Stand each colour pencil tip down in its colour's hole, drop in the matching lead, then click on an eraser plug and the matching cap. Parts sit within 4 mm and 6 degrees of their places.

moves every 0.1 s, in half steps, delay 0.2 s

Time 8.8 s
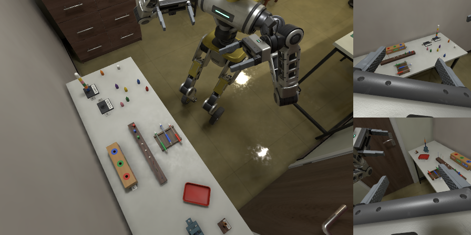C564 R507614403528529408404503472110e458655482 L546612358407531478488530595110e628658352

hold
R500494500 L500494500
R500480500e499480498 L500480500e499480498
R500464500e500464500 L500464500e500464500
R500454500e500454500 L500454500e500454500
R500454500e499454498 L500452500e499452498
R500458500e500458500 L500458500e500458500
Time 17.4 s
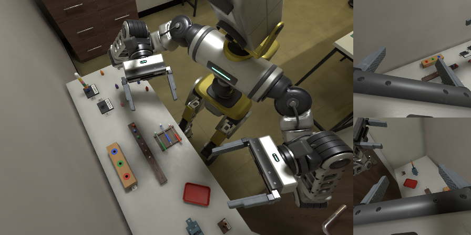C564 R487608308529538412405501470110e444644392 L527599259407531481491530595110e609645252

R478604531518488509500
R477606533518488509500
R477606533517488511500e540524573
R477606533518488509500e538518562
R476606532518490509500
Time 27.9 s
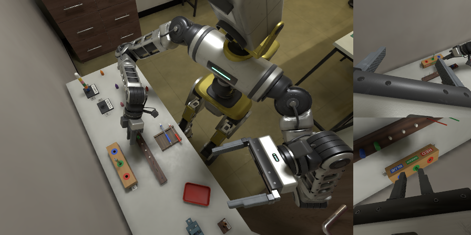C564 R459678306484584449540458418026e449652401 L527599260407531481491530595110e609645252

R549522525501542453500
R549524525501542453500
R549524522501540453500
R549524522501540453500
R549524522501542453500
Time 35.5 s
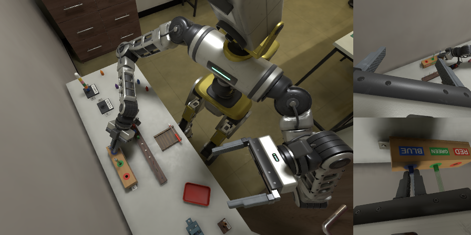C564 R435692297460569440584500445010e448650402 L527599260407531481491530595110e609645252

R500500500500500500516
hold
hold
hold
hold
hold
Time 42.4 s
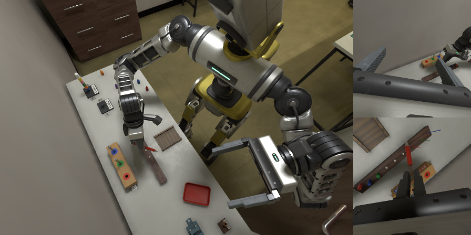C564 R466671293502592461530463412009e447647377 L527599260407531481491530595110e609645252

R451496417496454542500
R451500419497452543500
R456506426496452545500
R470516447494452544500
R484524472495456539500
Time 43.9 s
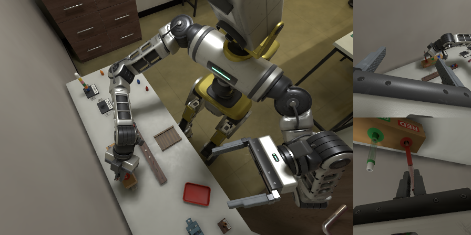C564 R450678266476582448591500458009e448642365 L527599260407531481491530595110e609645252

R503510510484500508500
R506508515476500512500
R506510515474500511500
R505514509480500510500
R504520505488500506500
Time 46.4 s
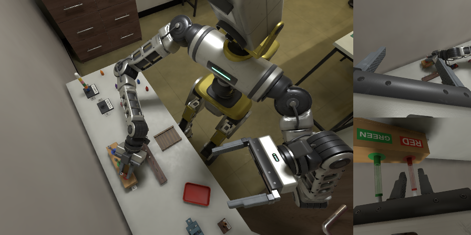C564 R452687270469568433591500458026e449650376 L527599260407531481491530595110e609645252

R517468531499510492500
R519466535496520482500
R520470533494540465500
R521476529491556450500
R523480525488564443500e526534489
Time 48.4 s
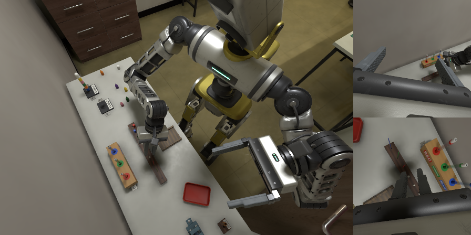C564 R479678291482585451403475493022e458661376 L527599260407531481491530595110e609645252

R510510500489544474500
R503504500497516490500
hold
hold
R499510494
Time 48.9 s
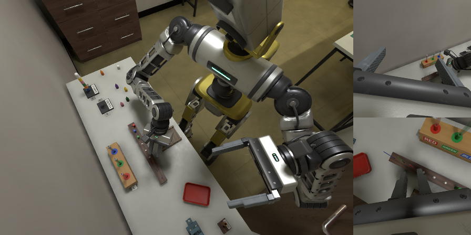C564 R482681291482585451406500534022e459663376 L527599260407531481491530595110e609645252

R497522488
R493532482
R492536481
R492532484
R494524488
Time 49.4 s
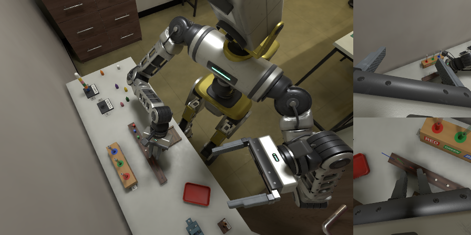C564 R481686288482585451406500534022e460664376 L527599260407531481491530595110e609645252

R498514493
R501506496
hold
hold
R498500499500500500478
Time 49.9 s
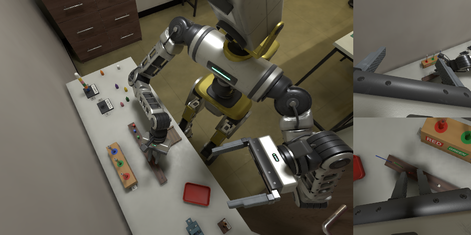C564 R480691286482585451406500534022e461664376 L527599260407531481491530595110e609645252

hold
hold
hold
hold
hold
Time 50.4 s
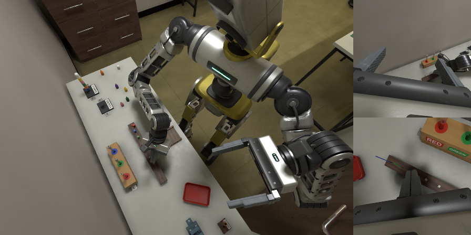C564 R480691285482585451406500534000e461664376 L527599260407531481491530595110e609645252

R500484500
R500468500
R500452500499502502500
R497438500e481474478
R487418497497504500500e465450470
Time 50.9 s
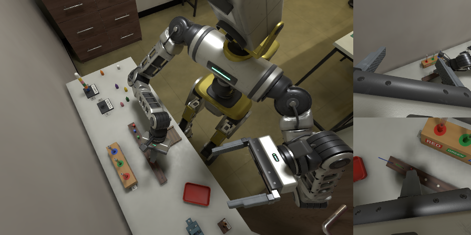C564 R480687286482585451406500534000e460663374 L527599260407531481491530595110e609645252

R475406493497506500500e453432469
R457406487497506500500e455426473
R439416484499506502500e465438483
R423434482499506502500
R419454481497506500500
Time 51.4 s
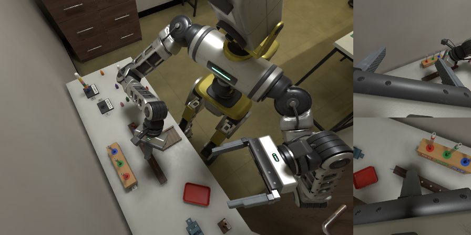C564 R473664283479584449408500538000e450647367 L527599259407531481491530595110e609645252

R432474483497508500500
R454488487497506500500
R478496493
R494498498499502502500
hold
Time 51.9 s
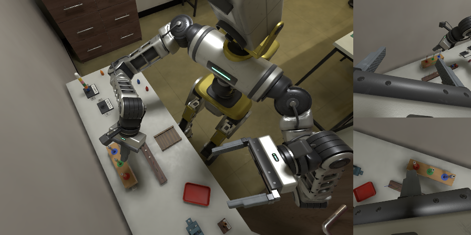C564 R456655279476583449410500543000e447642368 L527599260407531481491530595110e609645252

hold
hold
hold
R509512505501496498522
R523524510503494500500
R539542518503494500500
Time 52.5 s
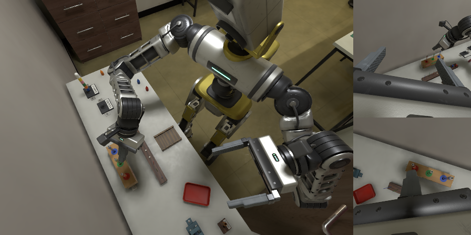C564 R457655279475582449410500544000e447642368 L527599260407531481491530595110e609645252

R555556524501494498500
R562566530501494498500
R567570531503494500500
R566568528503494500500
R562562528503494500500
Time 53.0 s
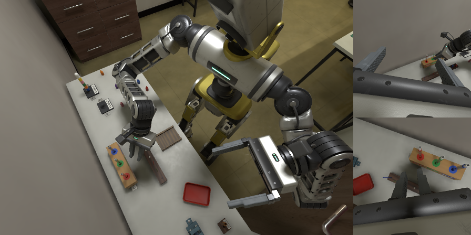C564 R469669285479584449408500538022e450651373 L527599260407531481491530595110e609645252

R547548521501494498500
R530530513501496498500
R512514507503498500500
hold
hold
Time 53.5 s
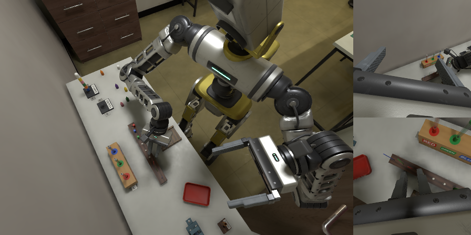C564 R482681291482585450406500534022e454657376 L527599260407531481491530595110e609645252

R500500500
R498502499
R498512493
R497522488
R493530482
R492534481
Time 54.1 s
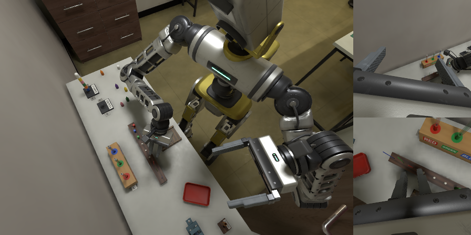C564 R482683290482585450406500534022e455657375 L527599260407531481491530595110e609645252

R493532482
R495524486
R499512492
R500504497
R498502499
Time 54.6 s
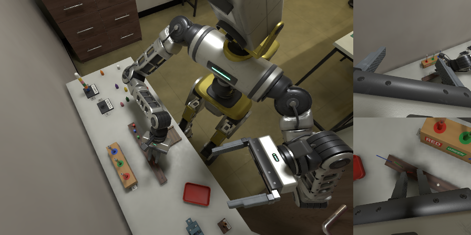C564 R480691286482585450406499534022e456659375 L527599260407531481491530595110e609645252

R500502500498500499495
R500500500
R500500500500500500495
hold
R500500500500500500497
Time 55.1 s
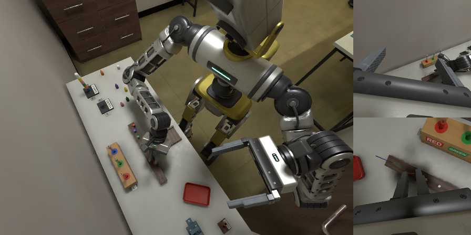C564 R480691285482585450406500534012e456659375 L527599260407531481491530595110e609645252

hold
R500500500500500500497
hold
R500500500500500500497
hold
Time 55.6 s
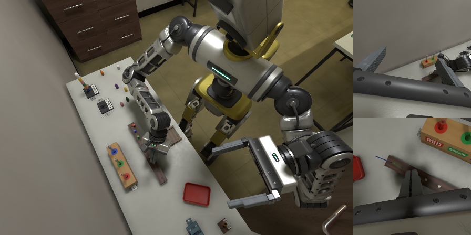C564 R480691285482585450406500534001e456659375 L527599260407531481491530595110e609645252

hold
hold
hold
R501496498
R501490498
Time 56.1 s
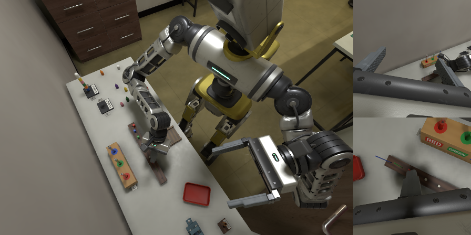C564 R480691286482585450406500534000e456659375 L527599260407531481491530595110e609645252

R501486498
R498486499
hold
hold
hold
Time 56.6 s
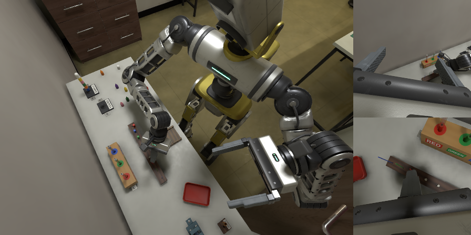C564 R480688285482585450406500534000e456658374 L527599260407531481491530595110e609645252

R502500504
R504500508500500500522
R502500507
R500500503
hold
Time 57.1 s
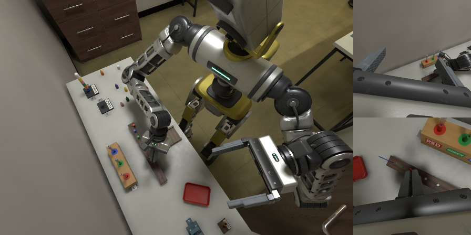C564 R481688286482585450406500534022e456658375 L527599260407531481491530595110e609645252

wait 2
R498512493
R494522485
R495526484
R495524486
R497518490
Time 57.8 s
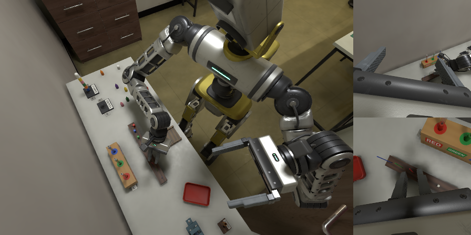C564 R480691285482585450406500534022e456659374 L527599260407531481491530595110e609645252

hold
hold
R500500500500500500478
hold
hold
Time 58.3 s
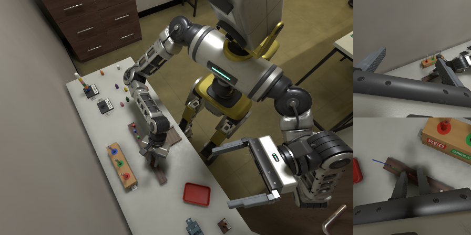C564 R479694283482585450406500534019e457660374 L527599260407531481491530595110e609645252

R500500500500500500500
hold
hold
hold
hold
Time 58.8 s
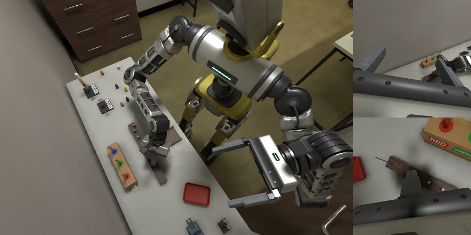C564 R481694283485585449406503533000e457660375 L527599260407531481491530595110e609645252

hold
R492502497
R494502498
R494500501
R496500502501500506522
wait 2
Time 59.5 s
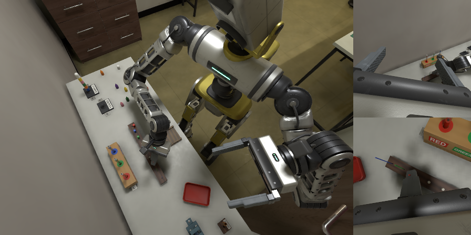C564 R481694284484585449406503533000e457660375 L527599259407531481491530595110e609645252

R498500499
hold
hold
R501490506502500501500
R499480512
